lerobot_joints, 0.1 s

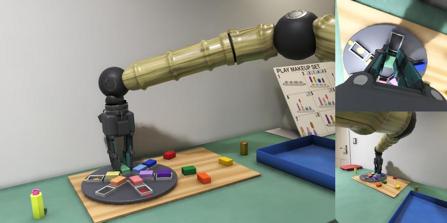R joints 102 6 63 57 115 77 56, 935 67 47, -1 0 -100, -18 -98 0, 24. Torso joints 500. Camera 142 492 371, 78 -59 -20, -61 -79 -5
{"j1.pos": 101.9, "j2.pos": 5.9, "j3.pos": 63.4, "j4.pos": 57.0, "j5.pos": 114.8, "j6.pos": 76.6, "j7.pos": 55.5, "grip.pos": 21, "t1.pos": 499.7}

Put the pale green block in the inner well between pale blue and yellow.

{"j1.pos": 101.8, "j2.pos": 5.9, "j3.pos": 63.4, "j4.pos": 56.8, "j5.pos": 114.8, "j6.pos": 76.6, "j7.pos": 55.4, "grip.pos": 34, "t1.pos": 499.7}
